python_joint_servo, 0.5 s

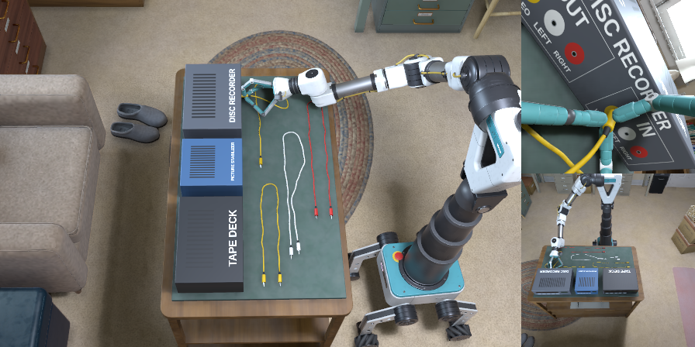R joints 3 43 -15 71 -28 -5 136, 677 -558 39, 92 -12 -38, 7 -88 47, 8, tips 0 -8 164, 12 5 165, -10 3 165. Torso joints 435. Base. Camera 778 775 1785, -7 -50 -86, -99 11 2
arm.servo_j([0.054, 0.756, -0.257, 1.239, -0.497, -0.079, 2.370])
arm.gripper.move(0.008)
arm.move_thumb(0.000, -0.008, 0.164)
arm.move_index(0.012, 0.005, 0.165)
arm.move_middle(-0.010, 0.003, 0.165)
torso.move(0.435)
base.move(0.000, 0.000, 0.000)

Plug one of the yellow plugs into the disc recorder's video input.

arm.servo_j([0.060, 0.772, -0.277, 1.245, -0.481, -0.090, 2.377])
arm.gripper.move(0.000)
arm.move_thumb(0.000, -0.003, 0.162)
arm.move_index(0.003, 0.001, 0.161)
arm.move_middle(0.001, -0.001, 0.160)
